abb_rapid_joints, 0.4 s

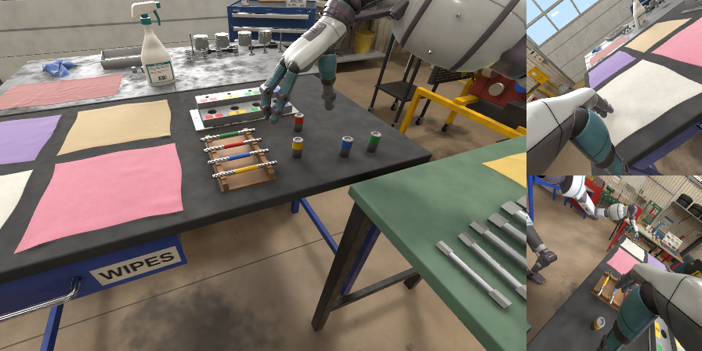R joints 125 58 -72 95 122 -85 -54, 709 -252 991, 0 0 -100, -10 100 1, 119, tips 21 -13 152, 30 129 154, 6 130 154. L joints 34 60 32 117 64 -90 9, 598 579 891, 0 0 -100, -100 0 0, 119, tips 21 13 152, 30 -130 154, 6 -130 154. Torso joints 276. Base. Head -17 41. Camera 259 -25 1233, 72 -22 -66, -30 -96 0
T_ROB_R: MoveAbsJ [124.8,57.6,-72.2,95.4,121.7,-85.3,-54.5], vmax, fine, tool0;
T_ROB_R: g_MoveTo 119.0;
T_ROB_R: Set_thumb [21.4,-13.3,152.0];
T_ROB_R: Set_index [29.9,129.3,153.7];
T_ROB_R: Set_middle [5.8,129.9,154.5];
T_ROB_L: MoveAbsJ [34.3,59.7,31.6,116.5,64.3,-90.5,8.6], vmax, fine, tool0;
T_ROB_L: g_MoveTo 119.0;
T_ROB_L: Set_thumb [21.4,13.5,151.9];
T_ROB_L: Set_index [29.9,-129.6,153.6];
T_ROB_L: Set_middle [5.7,-130.1,154.5];
Set_torso [276.1];
Set_base [0.0,0.0,0.0];
Set_head [-17.2,41.2];

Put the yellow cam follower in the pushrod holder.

T_ROB_R: MoveAbsJ [124.1,57.8,-72.2,95.7,121.4,-84.8,-54.7], vmax, fine, tool0;
T_ROB_R: g_MoveTo 94.5;
T_ROB_R: Set_thumb [21.6,2.4,153.0];
T_ROB_R: Set_index [29.8,113.3,154.8];
T_ROB_R: Set_middle [5.8,113.8,154.4];
